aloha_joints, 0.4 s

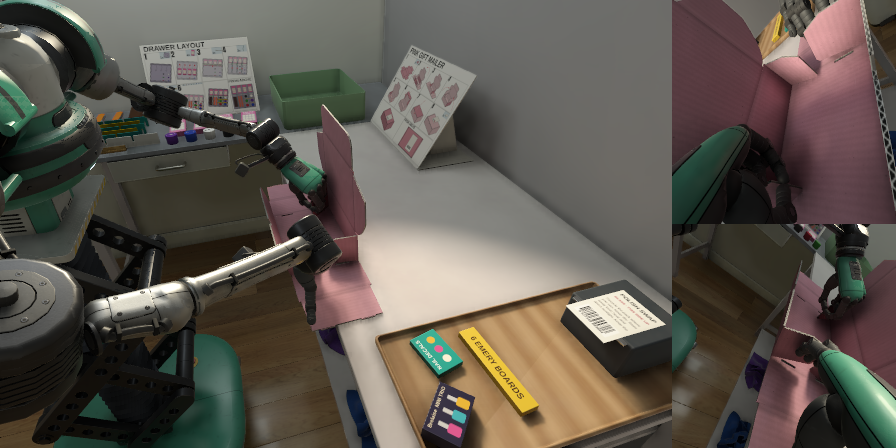R joints 63 64 -79 99 107 -52 -63, 437 -203 817, 1 0 -100, 13 99 0, 96, tips 15 -36 106, 21 129 107, 4 131 108, -12 131 105, -31 125 83. L joints 42 40 -58 102 42 -48 -6, 513 71 807, 23 7 -97, -57 82 -8, 0, tips 16 -36 105, 20 -50 107, 6 -46 61, -10 -44 55, -22 -42 50. Torso joints 269. Base. Camera 364 -720 1346, 20 78 -59, 96 -27 -3
[0.737, 0.695, -1.010, 1.773, 0.730, -0.837, -0.099, 0.00, 0.016, -0.036, 0.105, 0.020, -0.050, 0.107, 0.006, -0.046, 0.061, -0.010, -0.044, 0.055, -0.022, -0.042, 0.050, 1.094, 1.114, -1.377, 1.727, 1.859, -0.901, -1.096, 1.00, 0.015, -0.036, 0.106, 0.021, 0.129, 0.107, 0.004, 0.131, 0.108, -0.012, 0.131, 0.105, -0.031, 0.125, 0.083, 0.269, 0.000, 0.000, 0.000]

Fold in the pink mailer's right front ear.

[0.725, 0.683, -1.026, 1.719, 0.748, -0.808, -0.125, 0.00, 0.019, -0.055, 0.095, 0.022, -0.035, 0.096, 0.007, -0.045, 0.063, -0.011, -0.042, 0.056, -0.021, -0.041, 0.051, 1.152, 0.901, -1.401, 1.535, 1.906, -1.089, -1.344, 1.00, 0.015, -0.036, 0.106, 0.022, 0.131, 0.107, 0.004, 0.130, 0.108, -0.012, 0.130, 0.104, -0.031, 0.125, 0.083, 0.269, 0.000, 0.000, 0.000]
